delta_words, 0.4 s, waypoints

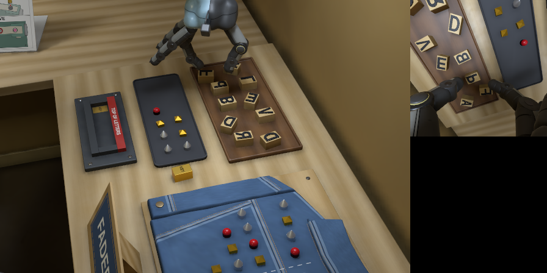R -4 795 1177, -1 100 -1, -98 -1 19, 45, tips 0 -41 176, 30 124 158, 0 28 177, -30 124 158. Camera 873, -2 65 76, 100 2 0

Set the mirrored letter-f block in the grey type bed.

R right 6 down 33 away 59 ccw 9 tipright 1 open 3t500503500i500502499m500506501r500502499
